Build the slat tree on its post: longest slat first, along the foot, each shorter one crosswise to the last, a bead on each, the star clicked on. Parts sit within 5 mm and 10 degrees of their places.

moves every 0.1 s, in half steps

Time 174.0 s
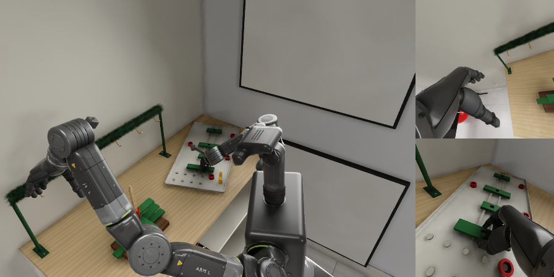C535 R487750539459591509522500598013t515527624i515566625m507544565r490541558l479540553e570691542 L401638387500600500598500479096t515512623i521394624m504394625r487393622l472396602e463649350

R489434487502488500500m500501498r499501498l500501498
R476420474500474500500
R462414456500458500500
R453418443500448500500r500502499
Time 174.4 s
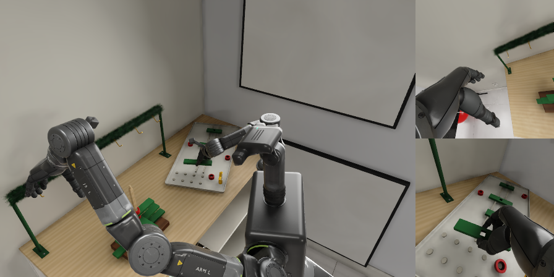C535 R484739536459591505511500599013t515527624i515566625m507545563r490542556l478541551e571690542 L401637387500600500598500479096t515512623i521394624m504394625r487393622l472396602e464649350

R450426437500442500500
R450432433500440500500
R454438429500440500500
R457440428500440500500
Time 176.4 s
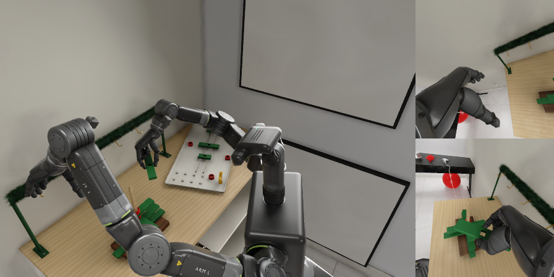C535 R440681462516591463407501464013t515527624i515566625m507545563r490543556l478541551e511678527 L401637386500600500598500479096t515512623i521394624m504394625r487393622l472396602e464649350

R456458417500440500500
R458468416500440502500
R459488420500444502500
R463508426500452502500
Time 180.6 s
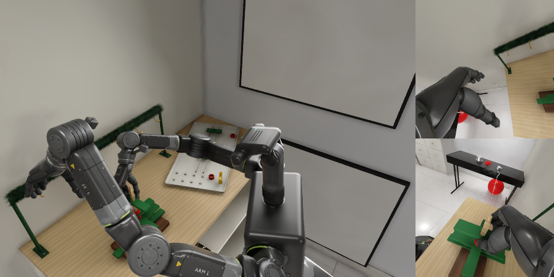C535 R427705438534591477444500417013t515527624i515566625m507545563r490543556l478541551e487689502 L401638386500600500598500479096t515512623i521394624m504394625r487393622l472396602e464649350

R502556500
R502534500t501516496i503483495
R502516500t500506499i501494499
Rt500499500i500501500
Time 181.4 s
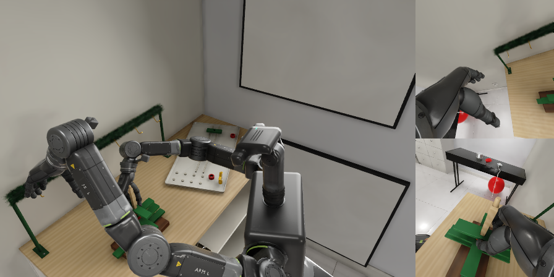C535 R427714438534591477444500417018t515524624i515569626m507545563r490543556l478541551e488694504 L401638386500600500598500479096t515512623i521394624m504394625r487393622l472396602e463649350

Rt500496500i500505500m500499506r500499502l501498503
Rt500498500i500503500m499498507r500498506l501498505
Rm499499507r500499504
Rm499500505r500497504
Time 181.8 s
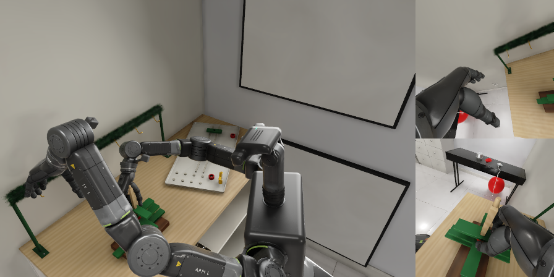C535 R427714438534591477444500417023t515520624i515573626m506543569r490541560l479539555e488693504 L401638386500600500598500479096t515512623i521394624m504394625r487393622l472396602e464649350

Rm500500502r500499505l500500502
Rm500500502
Rm500501502l500500502
hold
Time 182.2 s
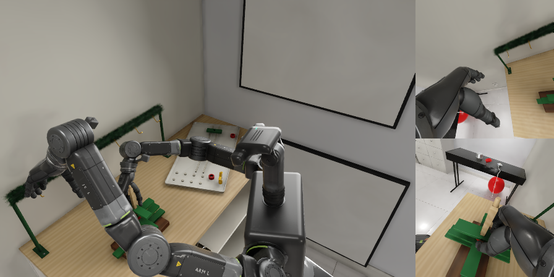C535 R427714438534591477444500417023t515520624i515573626m506543574r490540565l478539558e488693504 L401637386500600500598500479096t515512623i521394624m504394625r487393622l472396602e464649350

Rr500500501l500500502
R498490504
R487478511
R477462526500502500500
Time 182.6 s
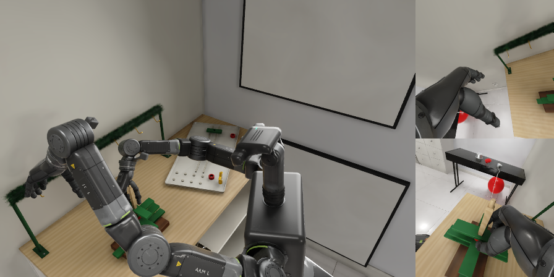C535 R425711440534591477444500417023t515520624i515573626m506544574r490540566l478539559e488692503 L401637386500600500598500479096t515512623i521394624m504394625r487393622l472396602e464649350

R473452548500504500500
R491456570500508500500l501500500
R524470591500512500500
R557492602500516500500
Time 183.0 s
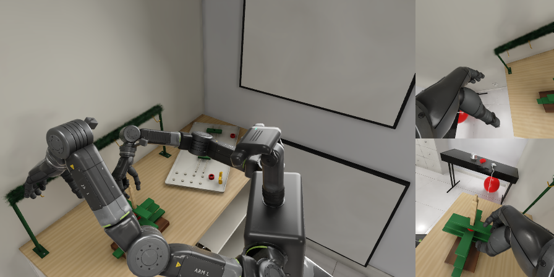C535 R425705453532591475439500421023t515520624i515573626m506544574r490540566l479539559e490689506 L401638386500600500598500479096t515512623i521394624m504394625r487393622l472396602e464649349

R575510601500516500500e583522602
R584524592500516500500
R586528586500514498500
R587532582500514498500
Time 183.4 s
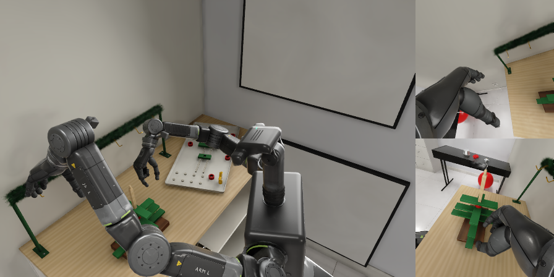C535 R439709470529591472431500427023t515520624i515573626m506544574r490540566l479539559e508694525 L401637387500600500598500479096t515512623i521394624m504394625r487393622l472396602e464649350

R585532580500514498500
R587536578500514498500
R589534579500514500500
R589536579500514500500e620500543
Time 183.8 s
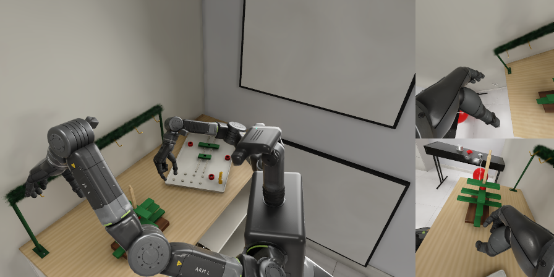C535 R457716487526591469424500435023t515520624i515573626m506544574r490540566l479539559e529698537 L401637387500600500598500479096t515512623i521394624m504394625r487393622l472396602e464649350

R587534578500514500500e621492533
R587536578498514498500e622488524
R587536576498514498500e619478515
R587540576500514498500
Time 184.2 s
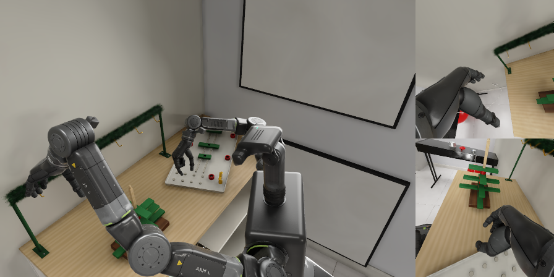C535 R472723501524591466419500442023t515520624i515573626m506544574r490540566l479539559e554695543 L401637387500600500598500479096t515512623i521394624m504394625r487393622l472396602e464649350

R587540576500514500500
R587542574500512500500
R588544572500512500500
R584550566500512498500
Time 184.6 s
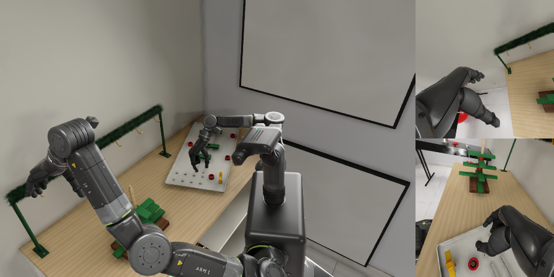C535 R491733517520591464413499450023t515520624i515573626m506544574r490540566l479539559e575688541 L401637387500600500598500479096t515512623i521394624m504394625r487393622l472396602e464649350

R575552557500512498500
R562550542500510500500
R546542528500508500500
R529528513
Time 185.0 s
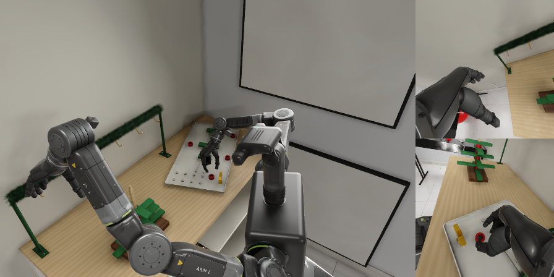C535 R502742525518591462410500456023t515520624i515573626m506544574r490540566l479539559e585682538 L401637386500600500598500479096t515512623i521394624m504394625r487393622l472396602e464649350

hold
R504502500
hold
hold
hold
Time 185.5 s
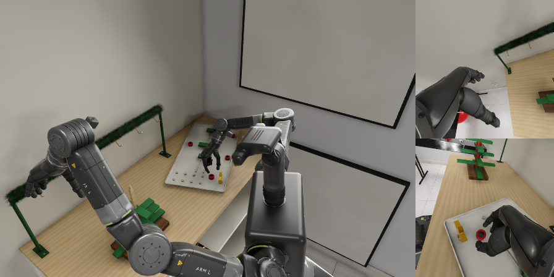C535 R502743526518591462410500456023t515520624i515573626m506544574r490540566l479539559e586681538 L401637387500600500598500479096t515512623i521394624m504394625r487393622l472396602e464649350

hold
R500496496
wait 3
R493510489
R485522485
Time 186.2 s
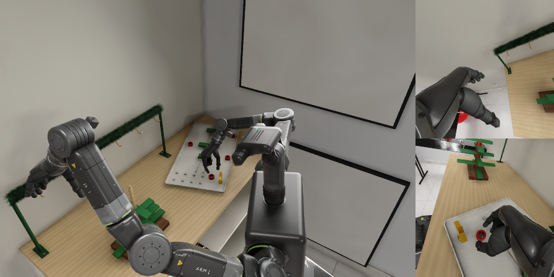C535 R502743525518591462410500456023t515520624i515573626m506544574r490540566l479539559e586682538 L401637386500600500598500479096t515512623i521394624m504394625r487393622l472396602e464649350

R485532487
R493534493
R500530498
R502522498
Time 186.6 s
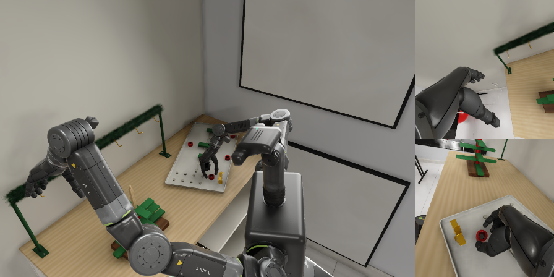C535 R500750524519591462410500456023t515520624i515573626m506544574r490540566l479539559e583683539 L401638387500600500598500479096t515512623i521394624m504394625r487393622l472396602e464649350

R502512498
hold
hold
Rt500503500i500496500
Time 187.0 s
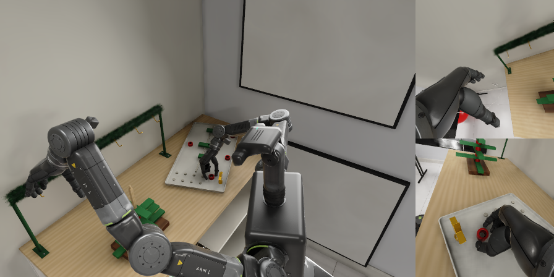C535 R500752524518591462410500456023t515521624i515573626m506544574r490540566l479539559e582684539 L401637387500600500598500479096t515512623i521394624m504394625r487393622l472396602e464649350

Rt500505500i500493500
Rt500505500
Rt500505500i500493500
Rt500504500i500493500
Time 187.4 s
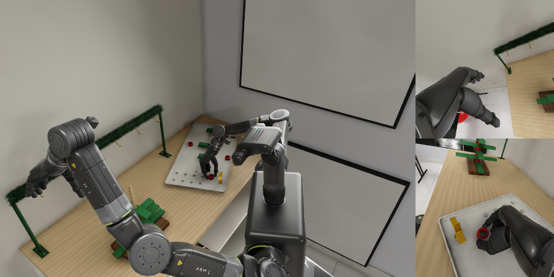C535 R500752524518591462410500456015t515525625i515567626m506544574r490540566l479539559e582684539 L401637386500600500598500479096t515512623i521394624m504394625r487393622l472396602e464649350

Rt500502500i500496499
Rt501507498i501492497m500500498r500500498l500500499
Rt501512497i502489496m500500497r500500497l500500497
Rt501513497l501500497
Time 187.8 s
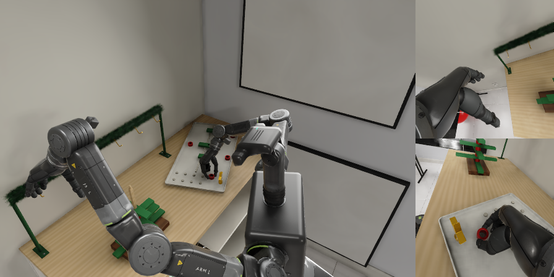C535 R500752524518591462410500456014t515525624i515565625m506544573r490540565l479539558e582684539 L401637386500600500598500479096t515512623i521394624m504394625r487393622l472396602e464649350

Rt501513497i502489497m500500497r500500497
Rm500500497r500500497l501501498
Rm500500497l500500498
Rm500500497r500500497l500500498
Rm500500497l500500498
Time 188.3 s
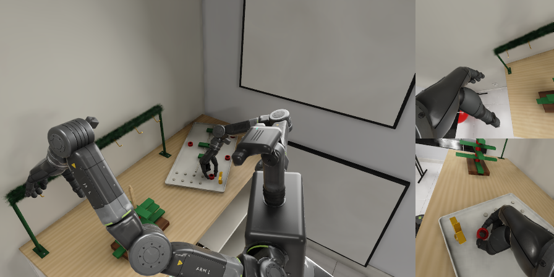C535 R500752524518591462410500456014t515526624i516565625m506544568r490540561l479539554e582684539 L401637387500600500598500479096t515512623i521394624m504394625r487393622l472396602e464649350

R502486498m500500497r500501497l500501498
R502468498
R495444491500502500500m500500497r500501498l500501498
R484426478500506500500
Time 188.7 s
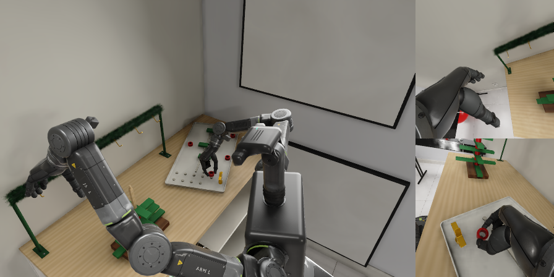C535 R499745523518591462410500457014t515526624i516565625m506544564r490541557l479541552e584683539 L401637387500600500598500479096t515512623i521394624m504394625r487393622l472396602e464649350

R468414461500510500500
R453412445500514500500m500501499r499501499l500501499
R440414432500516500500
R433418423500518500500
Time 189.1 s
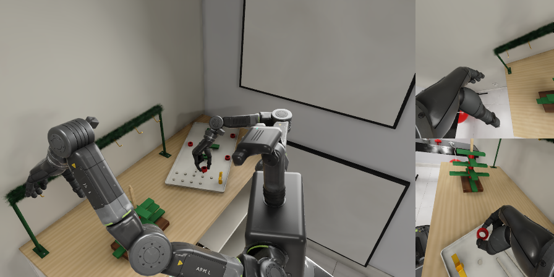C535 R490729512515591461406500465014t515526624i516565625m506545563r490541556l478542551e583683539 L401637386500600500598500479096t515512623i521394624m504394625r487393622l472396602e464649350

R431422421500518500500r500502499
R431424421500520500500
R431426421500520502500
R429428419500520502500
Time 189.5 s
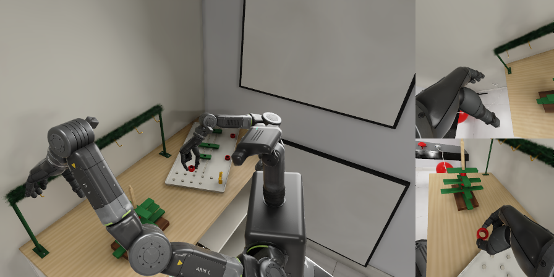C535 R476715498509591459403500478014t515526624i516565625m506545563r490543556l478542551e570689542 L401638387500600500598500479096t515512623i521394624m504394625r487393622l472396602e464649350

R429428417498520502500e389530506
R429430419498522500500e382520499
R429428417500522500500e374506490
R429430417500522500500
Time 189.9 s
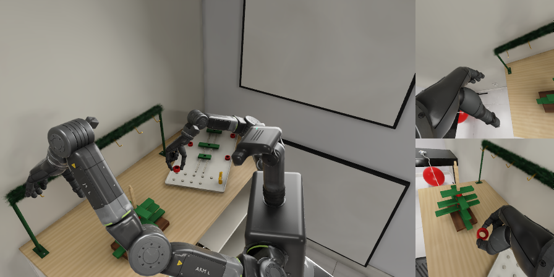C535 R462702482504591458400500491014t515526624i516565625m506545563r490543556l478542551e547694542 L401638387500600500598500479096t515512623i521394624m504394625r487393622l472396602e463649350

R429430417500520500500
R429432417500520500500
R430432415500520500500
R430434413500522502500
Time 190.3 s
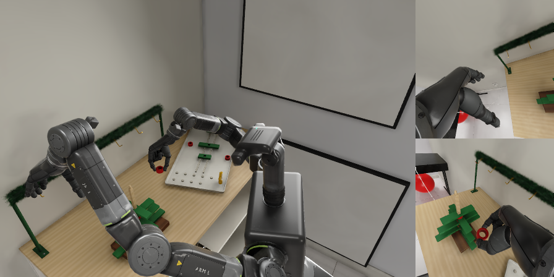C535 R447689467499591458400500505014t515526624i516565625m506545563r490543556l478542551e522690535 L401638387500600500598500479096t515512623i521394624m504394625r487393622l472396602e464649350

R430438409500522502500
R432444407500520502500
R436456408500518502500e415448422
R444470408500518502500
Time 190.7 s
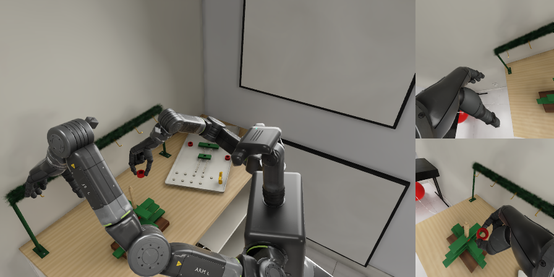C535 R434680449493591458402500518014t515526624i516565625m506545563r490543556l478542551e503680521 L401638386500600500598500479096t515512623i521394624m504394625r487393622l472396602e464649350

R455484419500516502500
R468494437500512500500
R482498460
hold
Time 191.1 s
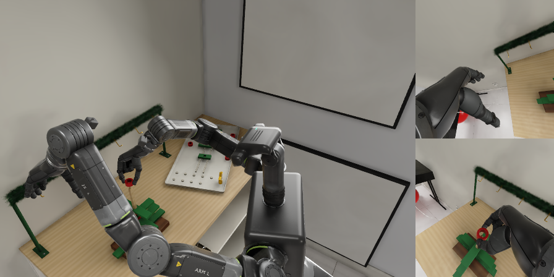C535 R427679438490591459403500524014t515526624i516565625m506545563r490543556l478542551e494675510 L401638386500600500598500479096t515512623i521394624m504394625r487393622l472396602e464649350

R500498496
R502498502500500502500t502513497
hold
hold
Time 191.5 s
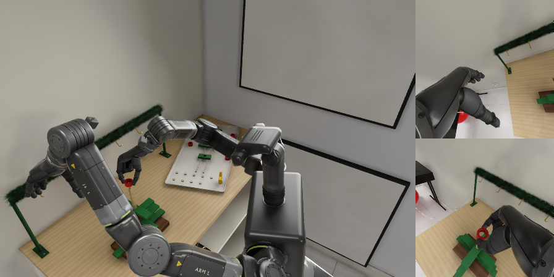C535 R427679438489591459403500524014t516526624i516565625m506545563r490543556l478542551e494675509 L401637386500600500598500479096t515512623i521394624m504394625r487393622l472396602e464649350

R502502500
R502504502498500498500
R502508502
R502508502
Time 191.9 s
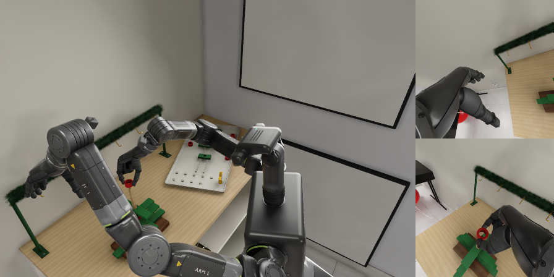C535 R427680438490590458403501524014t516526624i516565625m506545563r490543556l478542551e494676510 L401638386500600500598500479096t515512623i521394624m504394625r487393622l472396602e464649350

R502510500
R502510500
R502512498
R502512500
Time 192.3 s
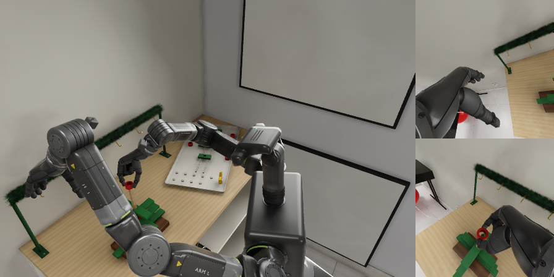C535 R427682438490590458403501524014t516526624i516565625m506545563r490543556l478542551e494678510 L401637386500600500598500479096t515512623i521394624m504394625r487393622l472396602e464649350

R502512500
R504510500
R504510498
R502510498
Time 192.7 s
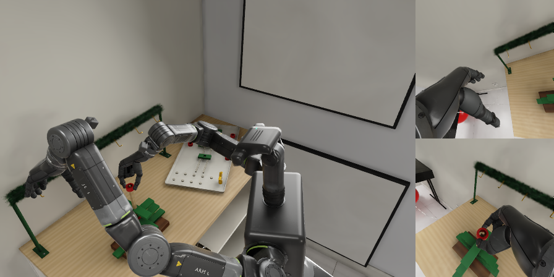C535 R427685438490590458403501524014t516526624i516565625m506545563r490543556l478542551e494679511 L401638386500600500598500479096t515512623i521394624m504394625r487393622l472396602e464649350

R502508500
R502504500
hold
hold
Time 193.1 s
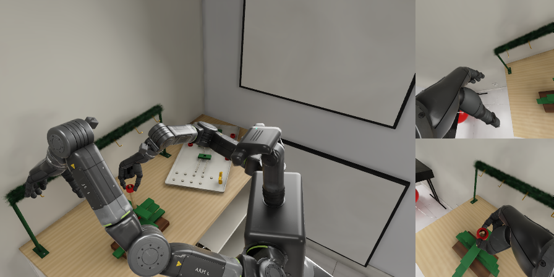C535 R427686438490590458403501524014t516526624i516565625m506545563r490543556l478542551e494680511 L401638386500600500598500479096t515512623i521394624m504394625r487393622l472396602e464649350

hold
hold
hold
R504498500
hold
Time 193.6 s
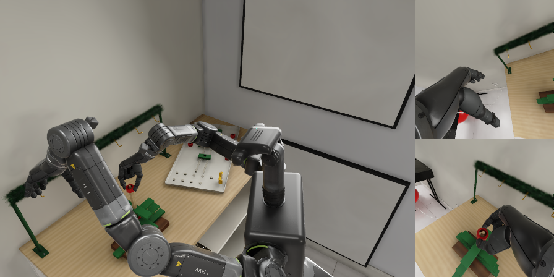C535 R427686438490590458403501524014t516526624i516565625m506545563r490543556l478542551e494680511 L401638386500600500598500479096t515512623i521394624m504394625r487393622l472396602e464649350

hold
R502498500
hold
hold
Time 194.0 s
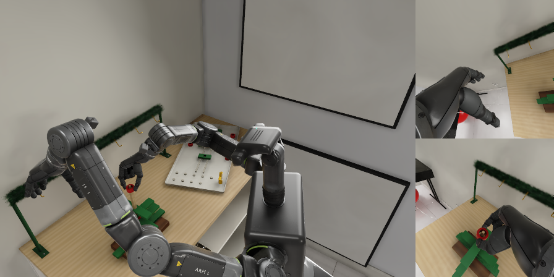C535 R427686439490590458403501524014t516526624i516565625m506545563r490543556l478542551e494680511 L401638386500600500598500479096t515512623i521394624m504394625r487393622l472396602e464649350

R502514500
R502536500
R502564500e509532515
R502580500
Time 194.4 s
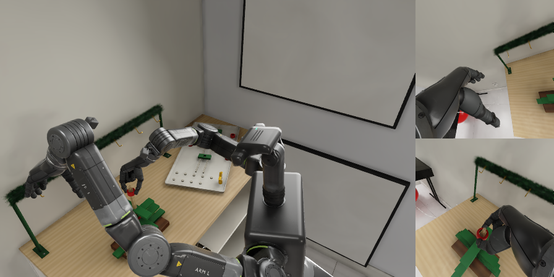C535 R427692438490590458403501524014t516526624i516565625m506545563r490543556l478542551e495684513 L401637386500600500598500479096t515512623i521394624m504394625r487393622l472396602e464649350

R502582500
R504572498
R502552500
R502536500t501512497i501490498
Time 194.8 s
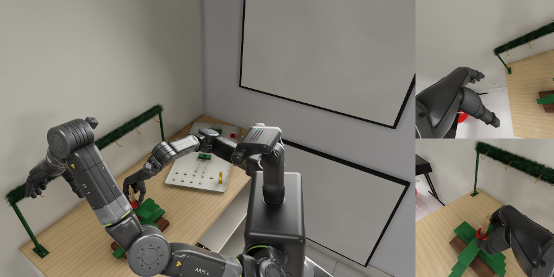C535 R427706439490590458403501524014t516526624i516565625m506545563r490543556l478542551e497692515 L401638386500600500598500479096t515512623i521394624m504394625r487393622l472396602e463649350

R502520500t500505499i500496499
Rt500499500i500500499
Rt500498500i500501500
Rt500498500
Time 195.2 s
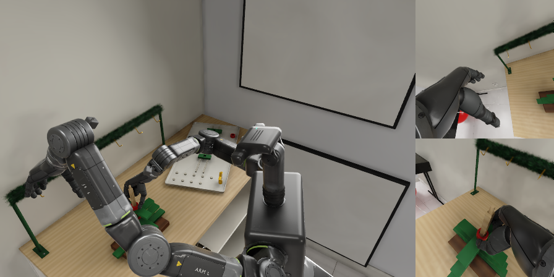C535 R427710439490590458403501524016t516525624i515566625m506545563r490543556l478542551e497693515 L401637386500600500598500479096t515512623i521394624m504394625r487393622l472396602e464649350

Rt500498500i500502500
Rt500496500i500503500
Rt500496500i500505500m500499505r500498504l500499504
Rt500498500m500500506r500499504l500499503
